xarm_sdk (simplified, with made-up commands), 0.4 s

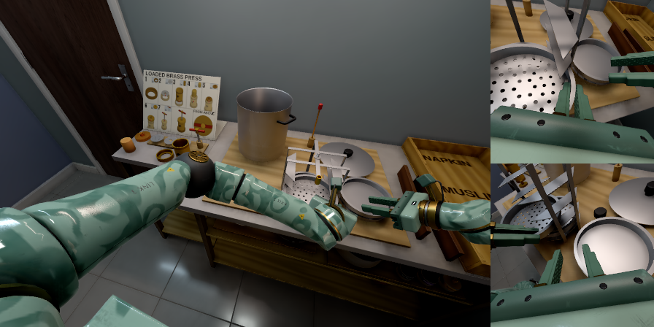R 591 -188 928, 38 72 -58, 89 -46 0, 36. L 552 -93 920, 79 -23 -57, -28 -96 1, 9. Base. Camera 133 30 1412, 68 27 -68, 37 -93 0
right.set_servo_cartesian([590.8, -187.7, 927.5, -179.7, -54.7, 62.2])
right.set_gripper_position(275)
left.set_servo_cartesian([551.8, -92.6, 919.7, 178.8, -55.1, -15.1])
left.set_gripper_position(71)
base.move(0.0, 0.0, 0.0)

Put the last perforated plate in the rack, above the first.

right.set_servo_cartesian([593.4, -182.6, 919.0, -179.8, -54.7, 62.2])
left.set_servo_cartesian([556.2, -90.7, 919.2, 179.2, -55.1, -15.4])
left.set_gripper_position(0)
base.move(0.2, 0.0, 0.0)
